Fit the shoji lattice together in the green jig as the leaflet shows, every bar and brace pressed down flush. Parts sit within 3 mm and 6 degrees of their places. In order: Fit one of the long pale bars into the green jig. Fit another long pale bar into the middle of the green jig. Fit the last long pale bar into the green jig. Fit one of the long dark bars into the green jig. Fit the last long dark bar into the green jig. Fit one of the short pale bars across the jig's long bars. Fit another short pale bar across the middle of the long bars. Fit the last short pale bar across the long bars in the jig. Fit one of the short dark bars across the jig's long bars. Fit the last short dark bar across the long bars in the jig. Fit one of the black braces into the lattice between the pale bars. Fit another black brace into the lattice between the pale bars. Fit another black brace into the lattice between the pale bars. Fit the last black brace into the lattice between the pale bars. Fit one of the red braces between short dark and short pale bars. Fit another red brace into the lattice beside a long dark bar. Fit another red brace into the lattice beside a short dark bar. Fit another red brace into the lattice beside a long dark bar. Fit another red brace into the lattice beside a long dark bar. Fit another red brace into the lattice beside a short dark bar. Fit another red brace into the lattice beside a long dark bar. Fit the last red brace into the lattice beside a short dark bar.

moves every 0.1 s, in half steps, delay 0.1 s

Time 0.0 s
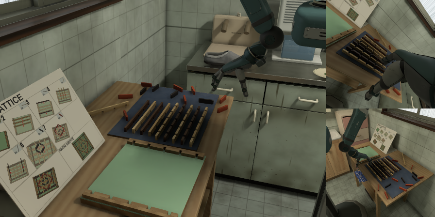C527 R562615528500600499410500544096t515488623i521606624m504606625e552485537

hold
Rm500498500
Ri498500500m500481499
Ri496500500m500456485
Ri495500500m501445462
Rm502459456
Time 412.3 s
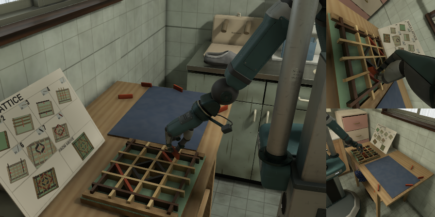C527 R511636462487596524404493474000t515539624i516557625m506541564e599517460

B491500506
hold
hold
hold
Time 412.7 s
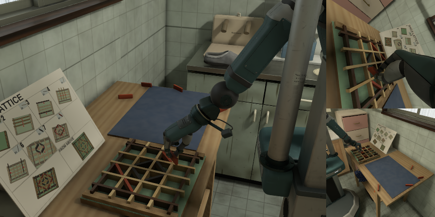C527 R510636457486596523404493473000t515539624i516557625m506541564e598517454

hold
hold
hold
R511500489500498500500
R522504479500494503500
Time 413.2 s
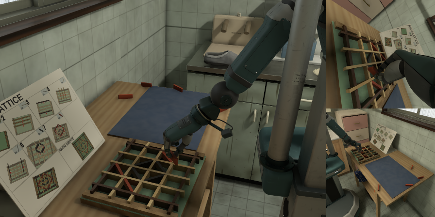C527 R510636456486596523404493472000t515539624i516557625m506541564e598516454

R523514477500494503500
R518526484500496500500
R510526490
R504516495
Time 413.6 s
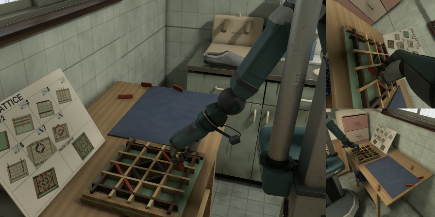C527 R514640453485596523405492469000t515539624i516557625m506541564e597517454

R501508498
hold
hold
hold
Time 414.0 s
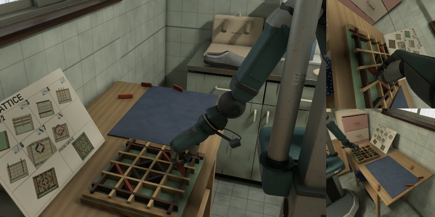C527 R514641453485596523405492469000t515539624i516557625m506541564e596517454

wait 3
R498500499
R498502499502498501500
R498504499
R500506500500500500500
R500506500
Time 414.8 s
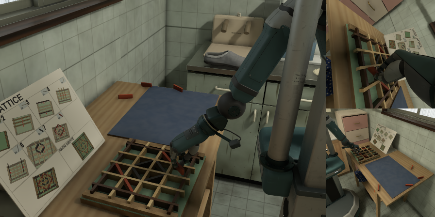C527 R514642453484596523405492468000t515539624i516557625m506541564e594518453

hold
R500502500
hold
hold
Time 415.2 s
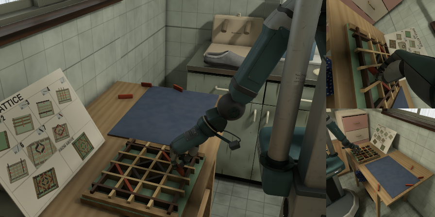C527 R514643453484596523405492469000t515539624i516557625m506541564e594518453

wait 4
R502500501
hold
R502504501
R502508501
R502514501
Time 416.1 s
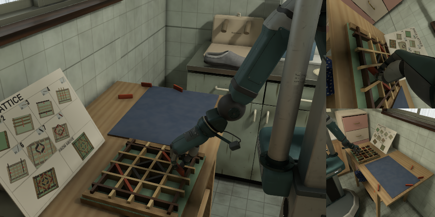C527 R514644453484596523405492469000t515539624i516557625m506541564e593518454

R500520500
R501518498
R501512498
hold
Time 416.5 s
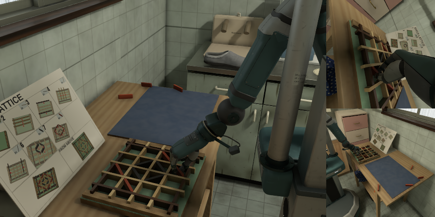C527 R514647453484596523405492469000t515539624i516557625m506541564e590520453

R500502500
hold
hold
hold
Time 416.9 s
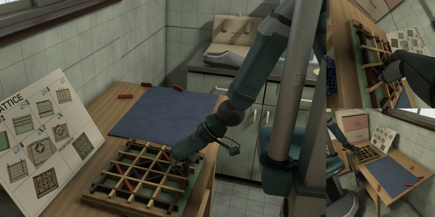C527 R514647453484596523405492469000t515539624i516557625m506541564e589520453

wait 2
Rt501504499i501495499
Rt499500500i500499500
Rt500498500i500502500
Rt500496500i499504500
Rt500494500i499505500m500500502
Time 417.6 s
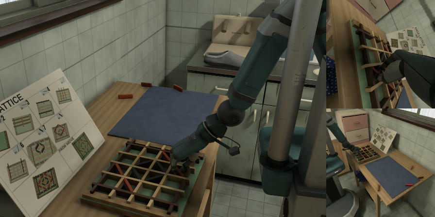C527 R514647453484596523405492469000t515537624i516559626m506541564e589520453

Rt500494500i499504500m501500504
Rt500496500m501503506
Rm500501506
hold
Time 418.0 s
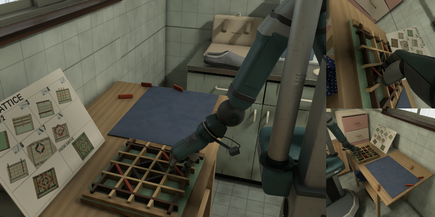C527 R514647453484596523405492469006t515532624i515563626m507542568e589520453

Ri500499500m500500502
R500494500m500500502
R500486500m500501502
R500472500
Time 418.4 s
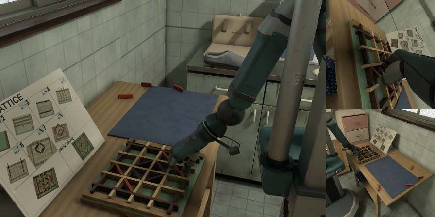C527 R514647453484596523405492469006t515531624i516563626m506542572e590520453

R498456503500502500500m500501501
R485454516496508499500m500501501
R466468537490520500500m500501501
R451484553486528502500
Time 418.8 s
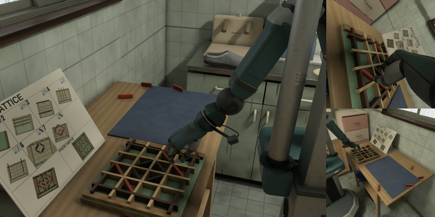C527 R511638456486597521403491476007t515531624i516562626m506543574e596517455

R447494558485530503500
R446498562485530503500
R446500565485530503500
R445500566483532505500
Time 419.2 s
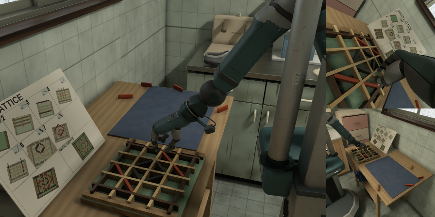C527 R500637467488598513401488497007t515531624i516562626m506544574e591519457

R444500568485532506500
R447500570485530506500
R450500573485530506500
R453500575484530508500
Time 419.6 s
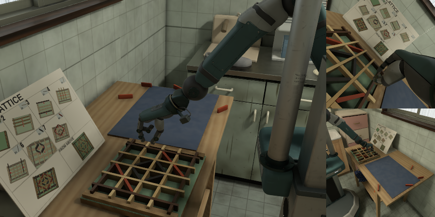C527 R487637483486599503404486524007t515531624i516562626m506544574e581525464

R457500581484530508500
R460500583485530509500
R463500586485530509500
R465500587485530509500
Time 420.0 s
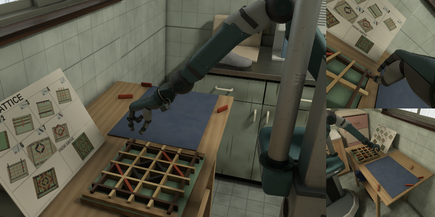C527 R478637500480598495413485547007t515531624i516562626m506544574e575530471

R463500588485530509500
R462500590485530509500
R466500588485528509500
R472500575488522509500
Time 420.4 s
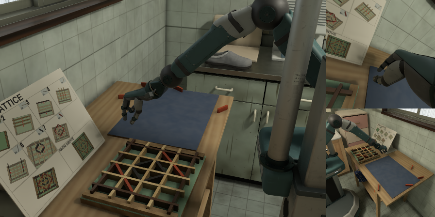C527 R469637518473595488426487566007t515531624i516562626m506544574e570537479

R481498554492516507500
R491498531496510505500
R497500513
hold
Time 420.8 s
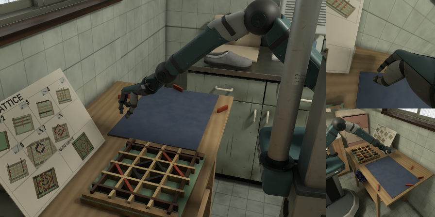C527 R466637525469594486432488573007t515531624i516562626m506544574e568540482

hold
hold
B504500498
B516500494
B531500489
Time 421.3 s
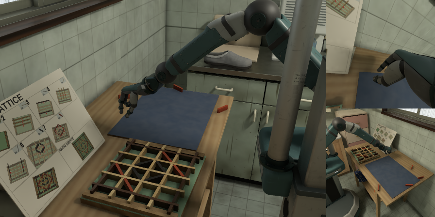C527 R467637527469594487432487573007t515531624i516562626m506544574e569540485

B544499484
B550499482
B549499484
B540499487
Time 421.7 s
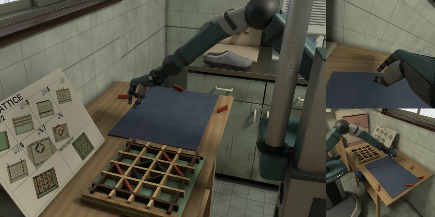C527 R475637553468594488436488576007t515531624i516562626m506544574e575540507

B526500491
hold
hold
hold
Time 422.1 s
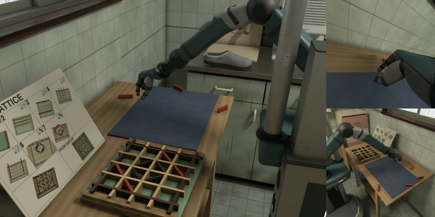C527 R479637565468594489438488577007t515531624i516562626m506544574e578540514

hold
hold
hold
hold
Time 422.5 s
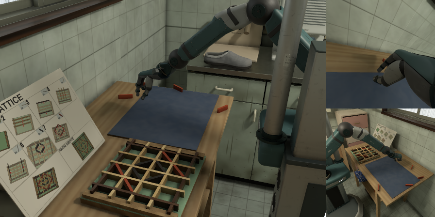C527 R479637565468594489438487577007t515531624i516562626m506544574e578540514

hold
R491500518499504502500
R479500540496508502500
R468502564493514505500
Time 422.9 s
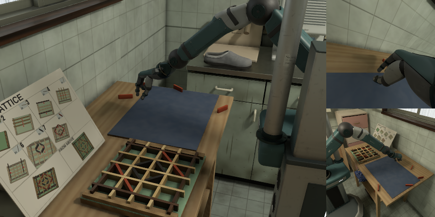C527 R478637566467594489438487578007t515531624i516562626m506544574e577541515

R460500580492518507500
R458500586492518507500
R458500589492518507500
R458500589492518507500
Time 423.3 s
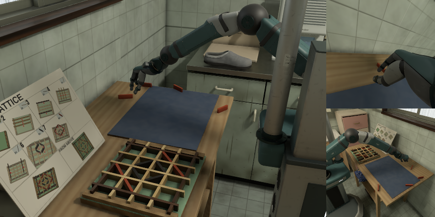C527 R468637584462592487449491586007t515531624i516562626m506544574e571556524

R461500582494516508500
R472500562495512506500
R483500540498508506500
R494500521
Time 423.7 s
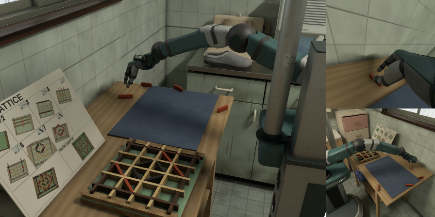C527 R461637598457589487458494591007t515531624i516562626m506544574e567571530

hold
hold
R502498501500500500500
hold
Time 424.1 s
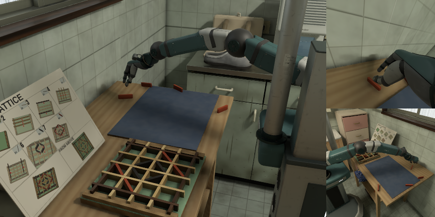C527 R460637600456589487459493591007t515531624i516562626m506544574e567572531

hold
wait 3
R500516500
R498534499
R497548500
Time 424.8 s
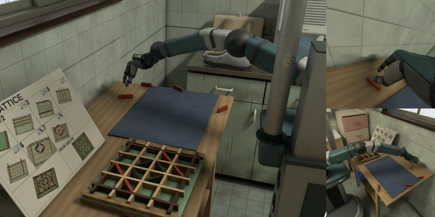C527 R461639600456589487459493591007t515531624i516562626m506544574e567573531

R500550500
R502546501
R500536500
R500524500
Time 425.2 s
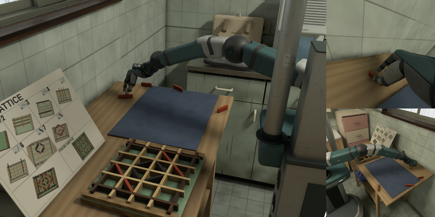C527 R460650600456589487459493591007t515531624i516562626m506544574e565580532

R501514498
R502506501
hold
hold
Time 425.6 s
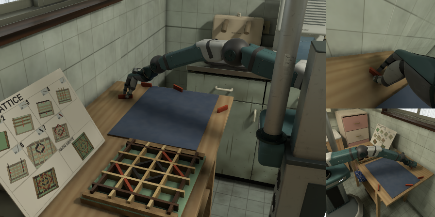C527 R460653600456589487459493591007t515531624i516562626m506544574e565581532

R501498498
hold
hold
R500500500t500505500i500494500
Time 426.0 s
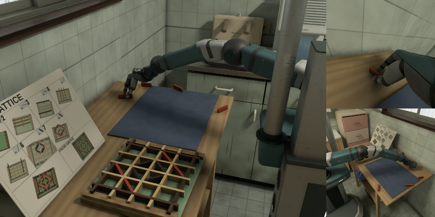C527 R460653600456589487459493591007t515531624i516562626m506544574e565580532

hold
Rt500505500i501493500
Rt500505500i501493500
Rt500503500
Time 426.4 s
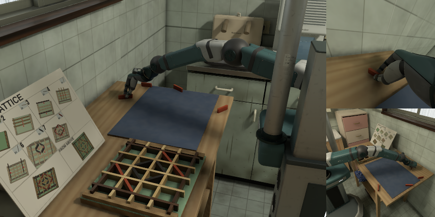C527 R460653600456589487459493591000t515535625i516556626m506544574e565581532

Rt500504499i501495498
Rt501508497i502492496m500500497
Rt501511496i502490496
R500498500t501510496m500500497
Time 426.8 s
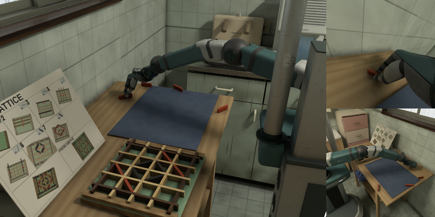C527 R460653600456589487459493591000t515536624i517555626m506544572e565581532

R500490500t501510497i501489497m500500497
R500478500i501489496m500500497
R500456500t502510497m500500497
R505440497
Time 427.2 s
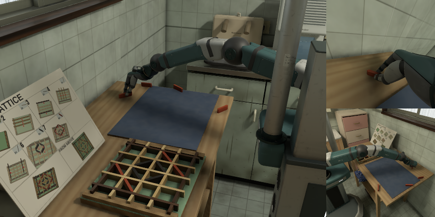C527 R460648600456589487459493591000t514536624i516554626m506544568e565578532

R525434481t503510497m500500497
R550440463
R572462447
R585488437499502502500m500500497
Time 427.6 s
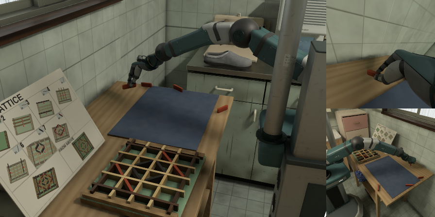C527 R470636593456589488459492591000t515536624i516554626m506544566e572557527

R589500432
R590502431
R589502432498500499500m500501499
R589502432497502500500
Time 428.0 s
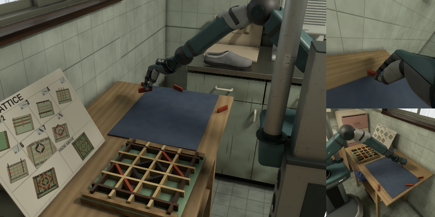C527 R489636579454588488461492592000t515536624i516554626m506544563e583539519

R587500431
R588500430497502500500
R590502431
R589502432
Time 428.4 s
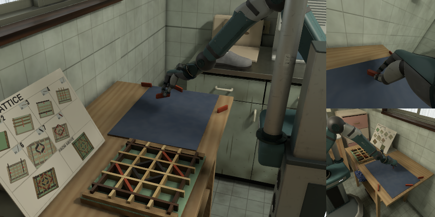C527 R508636564453587487462493592000t515536624i516554626m506545563e593527511

R587502431497500500500
R587502431
R586502433499500502500
R579502438
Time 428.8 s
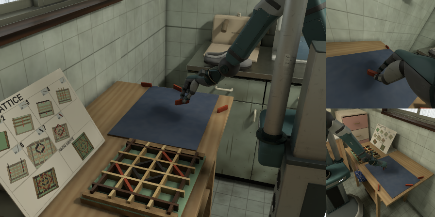C527 R525636552452587487463493593000t515536624i516554626m506545563e601521505

R559502455497500500500
R536500470
R517500485
hold
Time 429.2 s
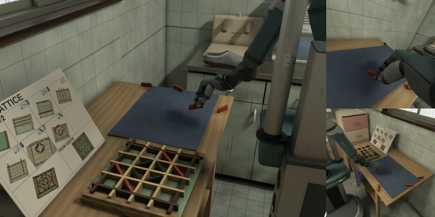C527 R536636543451586487463493593000t515536624i516554626m506545563e609517499

Rt503511497i501491497
hold
R500500500500500500500t504511497m499498499
Rt503510497
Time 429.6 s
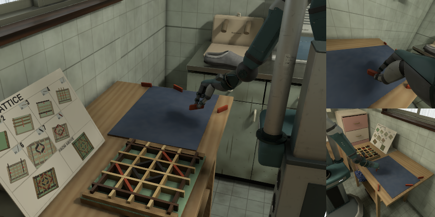C527 R536636543451586487463493593000t515537624i516555626m506545563e609517499

hold
Rt502509497i502489496m500498500
hold
Rm500499501
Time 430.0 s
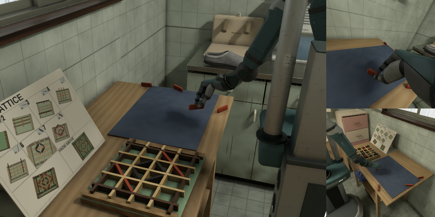C527 R536636543451586487463493593000t516537624i516555626m506542562e609517499

hold
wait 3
B498500500
B491500501
B481500503
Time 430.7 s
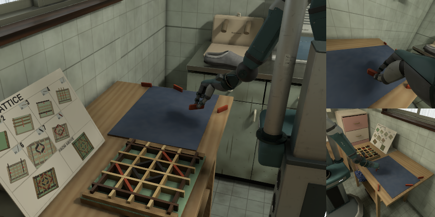C527 R536636542451586487463494593000t516536624i516555626m506542563e609517497

B471500505
B462500508
B453499509
B447499510
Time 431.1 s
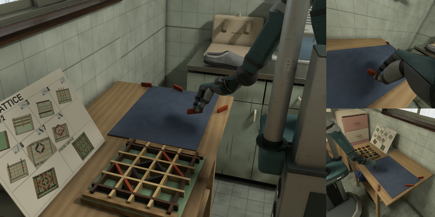C527 R532636528451586486463494593000t516536624i516555626m506542563e605517482

B441499508
B436499507
B433499507
B432499508
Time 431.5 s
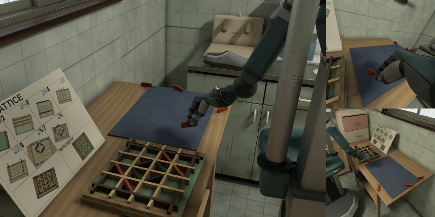C527 R524636500452586485461493592000t516536624i516555626m506542563e598517455

B431499507
B433499507
B437499506
B442499505
